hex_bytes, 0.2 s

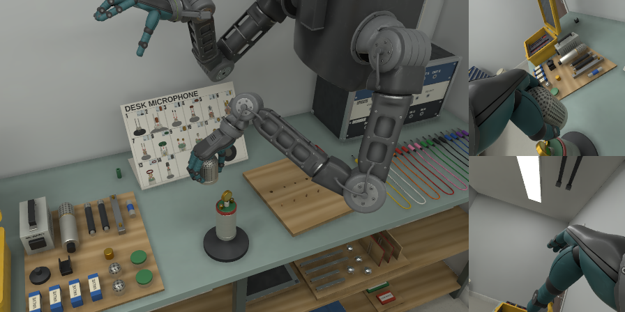R -251 380 926, -57 57 -59, -59 -79 -19, 96, tips 15 -12 123, 21 106 124, 4 106 125, -13 107 122. L -59 749 878, -1 100 0, 91 1 41, 51, tips 15 -15 124, 22 -81 125, 3 -80 125, -12 -74 122. Base. Camera 1009, 1 62 78, 100 -2 0

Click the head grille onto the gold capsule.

8008008008008008000008008008008008008008008008008008008006898EA71F800800800A08800800800800800800800800800800800800800800800
